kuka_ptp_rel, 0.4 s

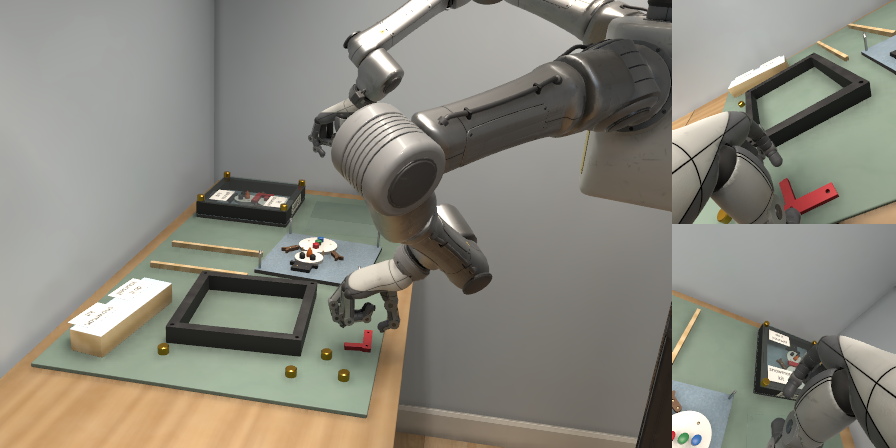R joints 106 39 -118 86 -109 44 -91, 702 -99 213, 0 0 -100, 100 -9 0, 14, tips 16 29 122, 18 72 124, 7 47 80, -10 44 71. L joints 52 72 -119 136 -11 -79 144, 407 300 48, 8 -10 -99, -89 -45 -3, 32, tips 14 -17 124, 16 -84 125, 7 -47 80, -11 -44 71. Torso joints 802. Base. Camera -32 1288 635, 43 -83 -35, -88 -47 6

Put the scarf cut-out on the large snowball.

R: PTP_REL {A1 0.13, A2 0.11, A3 0.03, A4 0.01, A5 0.24, A6 0.03, A7 -0.25}
R: GRIP(14.5)
L: PTP_REL {A1 -0.88, A2 4.24, A3 -1.65, A4 -0.54, A5 -3.96, A6 4.23, A7 0.26}
L: GRIP(32.2)
SET_torso({t1 -1.9})
